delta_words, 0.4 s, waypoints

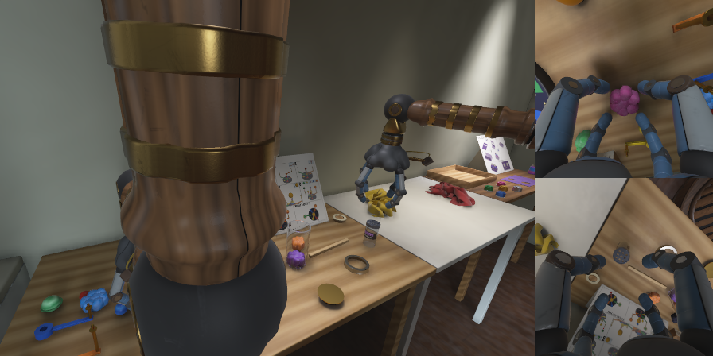R 379 315 758, 0 100 8, -95 2 -33, 90, tips 0 -55 179, 55 0 179, 0 55 179, -55 0 178. L -265 484 483, 0 100 0, -60 0 -80, 71, tips 0 46 179, 45 0 179, 0 -45 179, -46 0 179. Base. Camera 516, 1 33 94, 100 -4 0

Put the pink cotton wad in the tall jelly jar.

R right 0 tipaway 0 open 1i500500500m500500500r500500500 L up 1 away 1 tipaway 0 close 12t500494500i493500500m500507500r508500500 B500500500
